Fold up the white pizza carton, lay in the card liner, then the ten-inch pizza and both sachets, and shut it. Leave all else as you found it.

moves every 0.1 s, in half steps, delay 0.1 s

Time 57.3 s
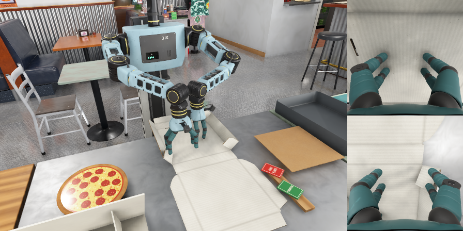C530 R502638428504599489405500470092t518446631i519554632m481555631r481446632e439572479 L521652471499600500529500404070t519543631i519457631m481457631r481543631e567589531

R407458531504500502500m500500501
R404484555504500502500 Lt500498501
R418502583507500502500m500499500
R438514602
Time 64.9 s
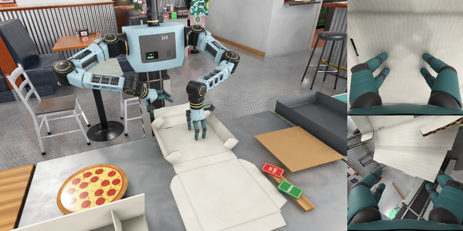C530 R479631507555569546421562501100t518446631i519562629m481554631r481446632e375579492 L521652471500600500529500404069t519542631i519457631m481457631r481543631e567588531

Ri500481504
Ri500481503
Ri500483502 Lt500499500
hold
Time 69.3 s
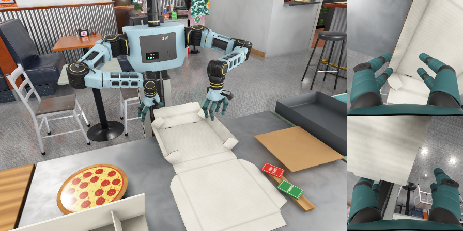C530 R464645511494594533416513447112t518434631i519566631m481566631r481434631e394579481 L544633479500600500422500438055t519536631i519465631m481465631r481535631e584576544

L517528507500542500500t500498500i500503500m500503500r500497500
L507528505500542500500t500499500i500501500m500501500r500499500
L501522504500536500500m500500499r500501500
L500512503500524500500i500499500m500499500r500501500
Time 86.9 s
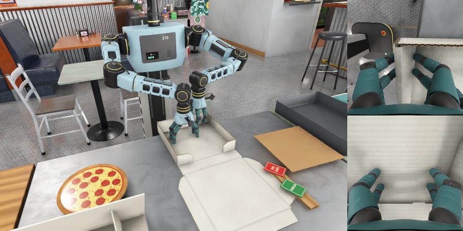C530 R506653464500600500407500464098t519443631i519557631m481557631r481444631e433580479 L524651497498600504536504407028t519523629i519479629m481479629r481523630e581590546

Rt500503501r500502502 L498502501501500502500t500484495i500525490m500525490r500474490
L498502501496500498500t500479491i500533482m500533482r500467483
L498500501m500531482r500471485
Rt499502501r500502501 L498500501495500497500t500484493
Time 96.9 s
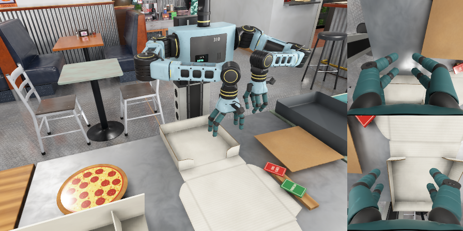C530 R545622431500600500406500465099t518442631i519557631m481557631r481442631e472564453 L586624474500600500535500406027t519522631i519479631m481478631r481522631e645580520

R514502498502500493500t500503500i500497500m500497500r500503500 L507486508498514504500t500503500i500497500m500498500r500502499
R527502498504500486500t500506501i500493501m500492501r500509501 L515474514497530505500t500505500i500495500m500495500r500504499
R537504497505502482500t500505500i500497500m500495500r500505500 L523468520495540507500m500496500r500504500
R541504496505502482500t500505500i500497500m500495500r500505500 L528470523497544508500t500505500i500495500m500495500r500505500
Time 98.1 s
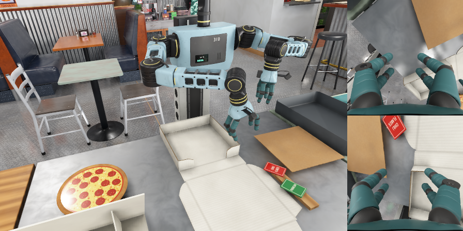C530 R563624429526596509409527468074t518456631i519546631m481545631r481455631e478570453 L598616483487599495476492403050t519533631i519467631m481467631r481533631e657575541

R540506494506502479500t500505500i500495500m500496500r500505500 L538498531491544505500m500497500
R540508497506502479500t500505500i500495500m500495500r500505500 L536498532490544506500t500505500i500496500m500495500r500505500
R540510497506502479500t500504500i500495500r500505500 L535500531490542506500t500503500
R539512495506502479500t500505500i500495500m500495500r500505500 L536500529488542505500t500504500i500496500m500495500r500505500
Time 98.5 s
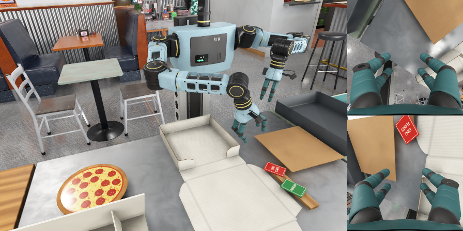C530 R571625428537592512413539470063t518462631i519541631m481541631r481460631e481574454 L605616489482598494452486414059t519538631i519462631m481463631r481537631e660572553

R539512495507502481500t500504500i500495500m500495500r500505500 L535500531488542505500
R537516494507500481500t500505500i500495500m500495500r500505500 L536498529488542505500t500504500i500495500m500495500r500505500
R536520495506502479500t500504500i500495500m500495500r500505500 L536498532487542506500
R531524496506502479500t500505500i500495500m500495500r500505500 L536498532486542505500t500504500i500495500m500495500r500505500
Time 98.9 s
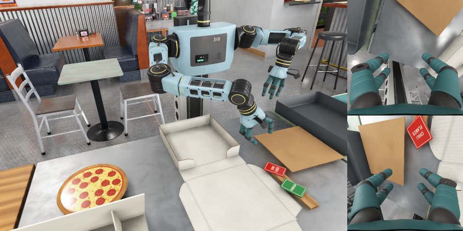C530 R578628426547587516418550472052t518467631i519536631m481535631r481466631e484578455 L611616494477597492432478430067t519542631i519459631m481458631r481542631e660568565

R527528498504502480500t500505500i500495500m500495500r500505500 L535500531486542505500t500503500r500503500
R521534497506502479500t500505500i500495500m500495500r500505500 L534500529486542505500t500505500i500495500m500496500r500504500
R519538497506502479500t500505500i500495500m500495500r500505500 L530500525486542505500m500497500r500503500
R514540498507502481500t500505500i500495500m500494500r500505500 L521498518484540503500t500502500
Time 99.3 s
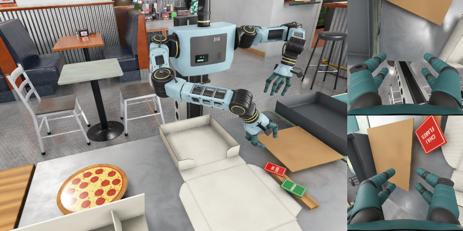C530 R584632426558580519424560475041t518473631i519531631m481530631r481471631e487583456 L618616499471595490418470451076t519546631i519454631m481454631r481546631e659562577

R510534499507502481500t500504500i500495500m500494500r500506500 L512498511489528502500
R504526499505502482500i500494500m500494500r500505500
R503514500504500486500i500494500
Rt500505499i500493498m500493498r500507498
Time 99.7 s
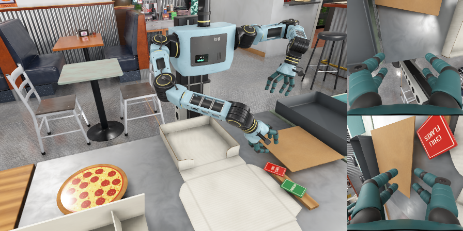C530 R587638425566572521432570479030t518478631i519525631m481524631r481477631e488589458 L621616501467594489411465470081t519549631i519452631m481452631r481548631e657559581

R498500501t500501500i500498500m500499500r500501500
hold
hold
Rt500499500
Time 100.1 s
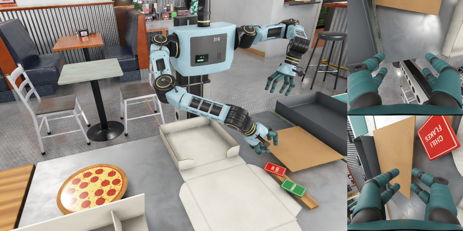C530 R587639425569569522434572479024t518480631i519521631m481520631r481480631e488590459 L621616501467594489411465470081t519549631i519452631m481452631r481548631e657559581

hold
R496498501 L497500503
R496496501
hold
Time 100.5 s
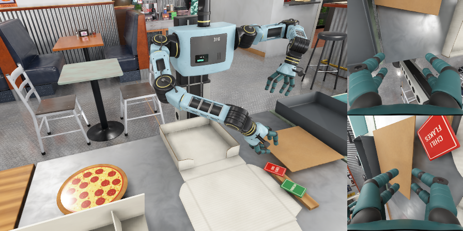C530 R587639425569569522434572479025t518480631i519521631m481521631r481480631e488590459 L621616501467594489411466470081t519549631i519452631m481452631r481548631e657559581

L496498501
hold
hold
hold
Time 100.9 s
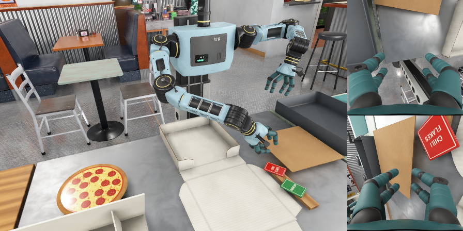C530 R587639425568569522434572479025t518480631i519521631m481521631r481479631e488590459 L621616501467594489411466470081t519549631i519452631m481452631r481548631e657559581

R504498507500502500500
R511502512500504500500
R513518512
R509534508
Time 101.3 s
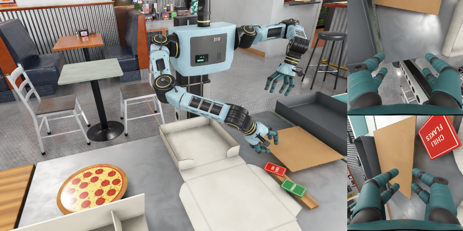C530 R588639426569570521434572480025t518480631i519521631m481521631r481479631e488590459 L621616501467594489411466470081t519549631i519452631m481452631r481548631e657559581

R508546506
R510548505
R522536510
R532520512
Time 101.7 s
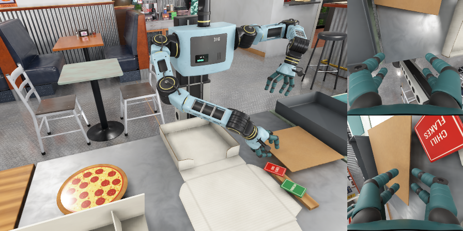C530 R590646427569569521433572480025t518480631i519521631m481521631r481479631e492593461 L621616501467594489411466470081t519549631i519452631m481452631r481548631e657559581

R535508512
R529502512i500498500m500498500r500501500
Rt500504499i500493498m500493498r500507498
R503500503t500505500i500495500m500495500r500505500
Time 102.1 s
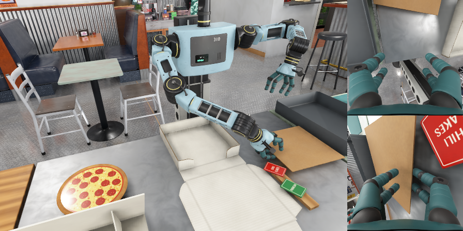C530 R596649429569569521433572480025t518480631i519521631m481521631r481480631e498593463 L621616501467594489411466470081t519549631i519452631m481452631r481548631e657559581

R496502501t500504499i500495498m500494498r500506498
R493502501t500503501i500497501m500497501r500503501
R492502499t500501499i500497499m500497499r500502499
R492502499t500505498i500492497m500492497r500508497
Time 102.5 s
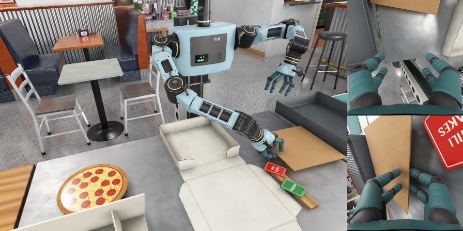C530 R596650429569570521433572480015t518484631i519515630m481515630r481486630e499593463 L621616501467594489411466470081t519549631i519452631m481452631r481548631e657559581

R493504501t500503500i500498500m500499500r500501500
R493504501t500503500i500496499m500496499r500504499
R493502501t500505499i500491497m500491497r500509497
R492502499t500510495i500484492m500483492r500516492
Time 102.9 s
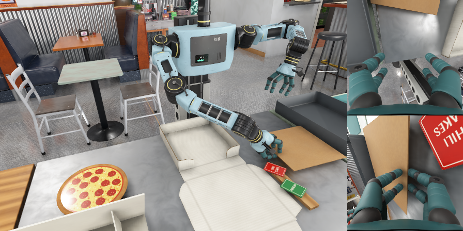C530 R595650428569569521433572480008t518488630i519512630m481512630r481488630e498594463 L621616501467594489411466470081t519549631i519452631m481452631r481548631e657559581

R493498501i500485493r500515493
R496496501t500508496r500515493
R496492501
R496484501t500506498
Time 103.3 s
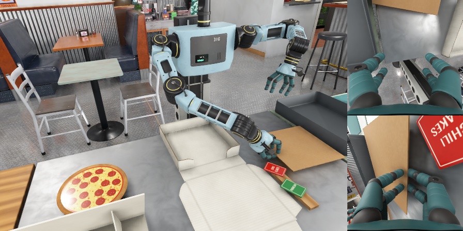C530 R594650428569569521434572480003t518490628i519510629m481510629r481490629e498594463 L621616501467594489411466470081t519549631i519452631m481452631r481548631e657559581

R496450501
R497412503
R498384501
R497374503m500488494
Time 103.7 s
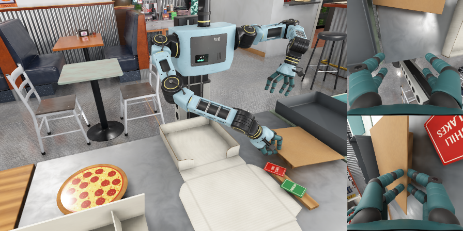C530 R594643428569569521434572480001t518491629i519508629m481508629r481491629e494591461 L621616501467594489411465470081t519549631i519452631m481452631r481548631e657559581

R497370503500500500500i500489495
R497370503i500490495m500490495
R498370501i500491496
R498370501t500507497i500492496m500491496
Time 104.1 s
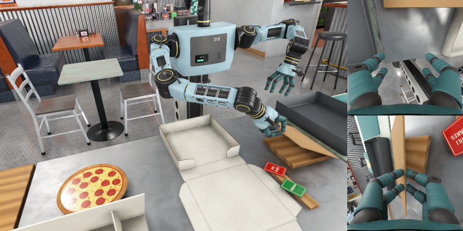C530 R594621428569569520433572480000t518490629i519506628m481506628r481491629e490582456 L621616501467594489411465470081t519549631i519452631m481452631r481548631e657559581

R498370501
R497370503i500494497
R497370503m500492497
R497370503r500514493
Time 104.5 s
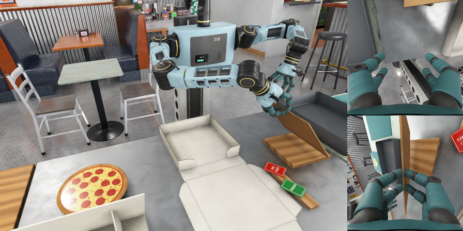C530 R594599428569569520433572480000t518490629i519505627m481505627r481491629e490572454 L621616501467594489411466470081t519549631i519452631m481452631r481548631e657559581

R498372501m500493497
R498376501
R497396503
R497420503
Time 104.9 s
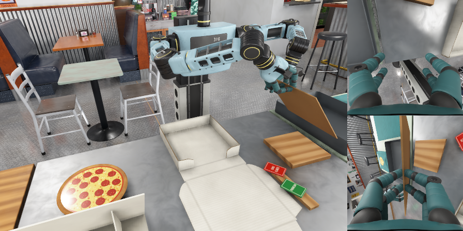C530 R594577428569569521433572480000t518491629i519505627m481505627r481491629e493561454 L621616501467594489411466470081t519549631i519452631m481452631r481548631e657559581

R497454503
R497478503
hold
hold
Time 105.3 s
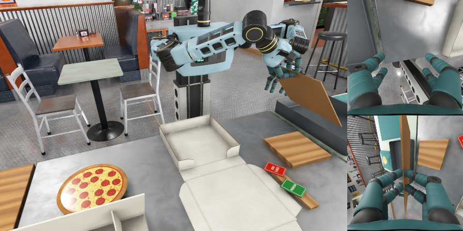C530 R594566428569569521433572480000t518491629i519505627m481505627r481491629e496556455 L621616501467594489411466470081t519549631i519452631m481452631r481548631e657559581

hold
R468498509491488505500
R439498519484474509500i500495498r500515492
R419498526478466514500
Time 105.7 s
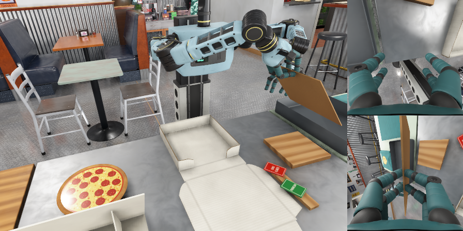C530 R593566429568570521433571478000t518491629i519505627m481505627r481491629e495556455 L621616501467594489411466470081t519549631i519452631m481452631r481548631e657559581

R413498528478462514500
R412498530478460514500
R413498528481458514500
R412498527481458514500
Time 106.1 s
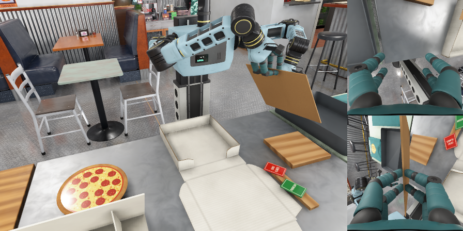C530 R579566433558578524435562455000t518491629i519505627m481506627r481492629e486555454 L620616501467594489411465470081t519549631i519452631m481452631r481548631e657559581

R412498527481458514500
R410498528483456515500
R412498530486456515500t500508496i500495499m500494498
R412498530488454513500
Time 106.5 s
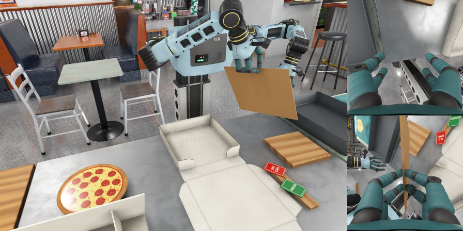C530 R564566438545585527444550434000t518491629i519505627m481506627r481492629e478554453 L621616501467594489411465470081t519549631i519452631m481452631r481548631e657559581

R413498528489454512500e460490506
R413498528492454512500i500494497m500493497e457480509
R412498527493454514500i500493497e457472511
R412500527495454512500t500506497e452468515
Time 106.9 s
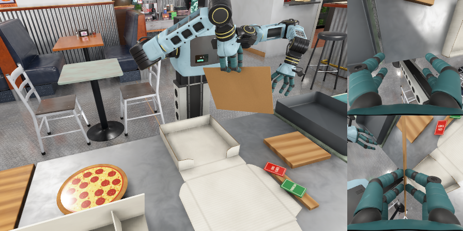C530 R549566442531590531461542418000t518492628i519506628m481506628r481492629e471553454 L621616501467594489411465470081t519549631i519452631m481452631r481548631e657560581

R413502528496454511500e448466519
R413508528498452510500e451470519
R416516529501452510500e452474521
R423532525501452510500e456480520
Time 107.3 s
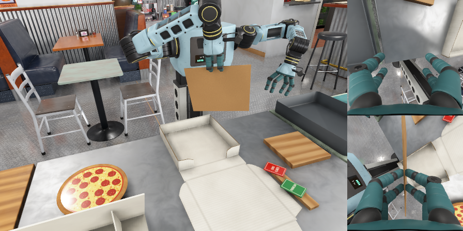C530 R534567447517593534482537409000t518491628i519506628m481506628r481492629e462547457 L621616501467594489411465470081t519549631i519452631m481452631r481548631e657559581

R432548522504452510500e466486516
R449566518505454509500e477498510
R464574513507454508500e494500502
R477566507507454508500e506500498
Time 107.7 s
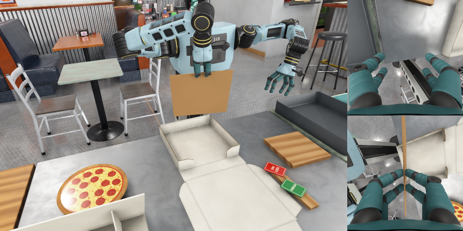C530 R522574451501593538507538408000t518491628i519506628m481506628r481492629e455545460 L620616501467594489411466470081t519549631i519452631m481452631r481548631e657559581

R484552506507456508500e519492494
R491530505505470506500e517492495
R495514504503484503500m500493497r500515491e511494498
hold
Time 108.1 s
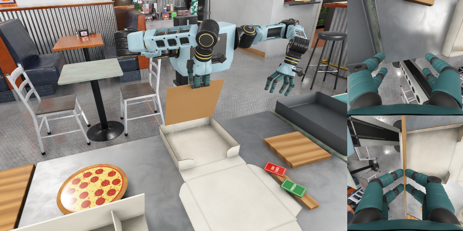C530 R519584452488591540528542414000t518491628i519506628m481506628r481492629e456544460 L621616501467594489411466470081t519549631i519452631m481452631r481548631e657559581

hold
hold
R495528507
R493556514
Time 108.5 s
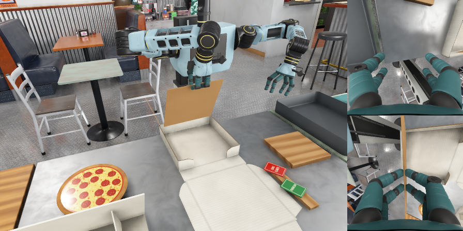C530 R519585452486591540530542414000t518492628i519506628m481507628r481493628e456544460 L620616501467594489411466470081t519549631i519452631m481452631r481548631e657560581

R492578518
R493580519
R495568515
R495552510
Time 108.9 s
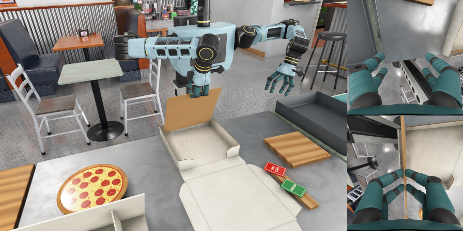C530 R518596454486591540530543414000t518492628i519506628m481507628r481493628e454549460 L621616501467594489411466470081t519549631i519452631m481452631r481548631e657560581

R497536505
R499526498t500505498i500495498m500494498r500511494e502502499
R502524493t500502499i500498499m500498499r500504498
R504526483t500499500i500501500m500501500r500499500
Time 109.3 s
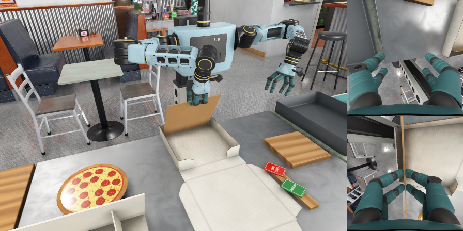C530 R518604455486591540530542414000t518492628i519506628m481507628r481493628e453552459 L621616501467594489411466470081t519549631i519452631m481452631r481548631e657560581

R507534472t500496500i500503500m500503500r500497500
R514540461t500499500i500500499m500500499r500499500
R516548454t500498500i500502500m500502500r500498500
R516556451t500494501i500507501m500506501r500493501
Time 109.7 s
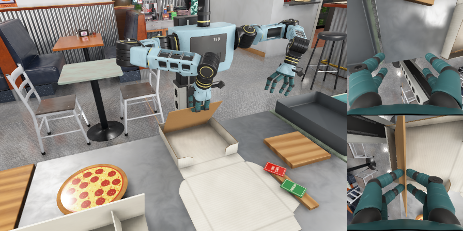C530 R519610451486590540530543415004t518489628i519509628m481510628r481491628e457553458 L620616501468594489411466470081t519549631i519452631m481452631r481548631e657559581

R516564451t500491502i500511502m500510502r500489502
R516570454t500492502i500510502m500510502
R514578458t500491502i500510502m500510502r500490502
R511582461t500493501i500508501m500508501r500492501
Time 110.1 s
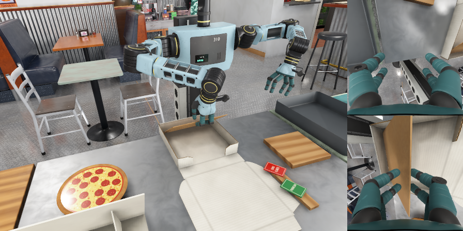C530 R523620442486590541529543415020t518481630i519517630m481517630r481482630e463558455 L621616501468594489411466470081t519549631i519452631m481452631r481548631e657559581

R509582468t500493501i500508501m500508501r500492501
R507580472t500495500i500506500m500506500
R505574482t500494500i500507500m500507500r500494500e531528496
R504566486t500495500r500495500
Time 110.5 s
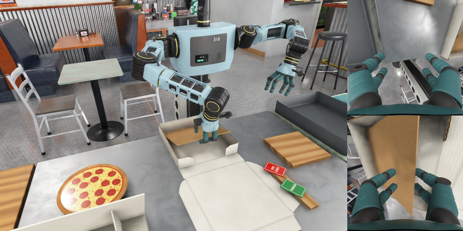C530 R525634436486590541529543415037t518473631i519526631m481526631r481473631e470565454 L621616501468594489411466470081t519549631i519452631m481452631r481548631e657559581

R502556493t500494500i500506500m500506500r500494500
R500546497
R499534498
R499522496r500498500
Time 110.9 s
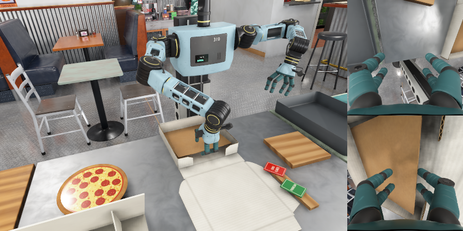C530 R525645434486590540530543415050t518467631i519532631m481533631r481468631e474569453 L621616501467594489411466470081t519549631i519452631m481452631r481548631e657559581

R504512486
R507504478
R510502470
R511492467
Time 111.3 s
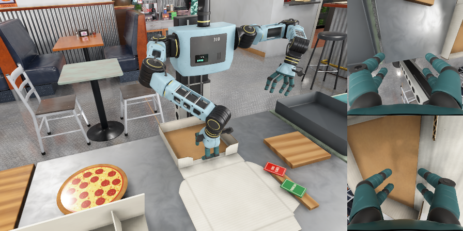C530 R526648432486591540530543414052t518466631i519534631m481534631r481466631e477571453 L621616501468594489411466470081t519549631i519452631m481452631r481548631e657559581

R508456469
R503414476
R492384488
R486376499
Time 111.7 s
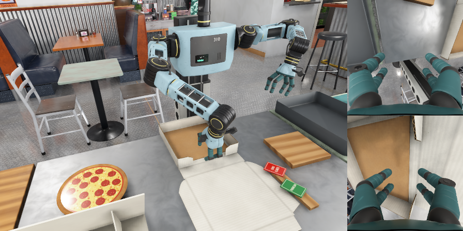C530 R528642426486591540530542414052t518466631i519534631m481534631r481466631e481569453 L621616501467594489411466470081t519549631i519452631m481452631r481548631e657559581

R484394506
R485420508
R490454506
R494478502
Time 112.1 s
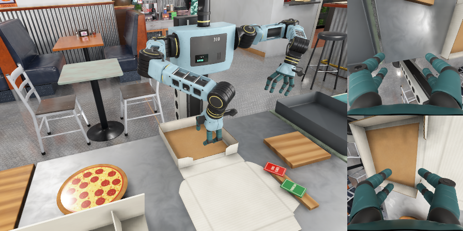C530 R526623426487591539530542414052t518466631i519534631m481534631r481466631e475561453 L620616501467594489411466470081t519549631i519452631m481452631r481548631e657559581

hold
hold
hold
hold
